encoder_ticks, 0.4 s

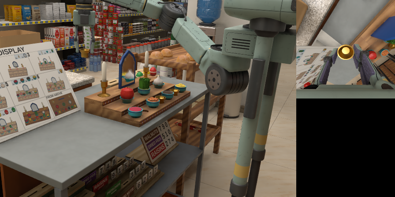R joints 32 119 -86 65 -65 105 88, 805 50 245, 0 0 -100, -77 -64 0, 44. Torso joints 611. Base. Camera -62 1065 475, 46 -83 -31, -87 -50 5
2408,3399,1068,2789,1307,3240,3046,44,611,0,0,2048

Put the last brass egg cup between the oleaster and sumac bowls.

2577,3426,1209,3025,1383,3257,3168,39,611,0,0,2048
